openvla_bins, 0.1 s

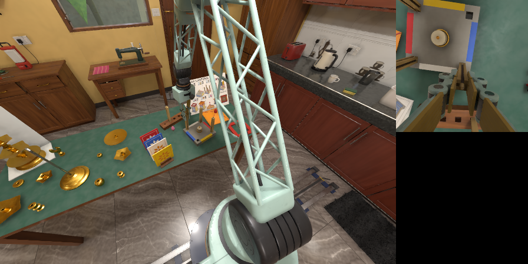R -87 -114 971, 0 66 75, -79 46 -41, 17. Camera 1585, 0 -66 -75

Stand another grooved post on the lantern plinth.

128 129 129 128 128 128 1
